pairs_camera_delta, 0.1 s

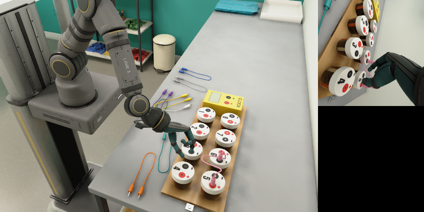R 86 142 773, 33 94 7, 86 -33 39, 13, tips 12 21 105, 13 57 105, 6 37 62. Base. Camera 730, -1 -78 -63

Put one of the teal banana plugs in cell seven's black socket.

position x=-18 y=-24 z=+23 rotation rx=+15.3 ry=+0.9 rz=+11.4 grip=+1 thumb thumb_x=+0 thumb_y=+0 thumb_z=+0 index index_x=-1 index_y=+1 index_z=+0 middle middle_x=+0 middle_y=+0 middle_z=+0
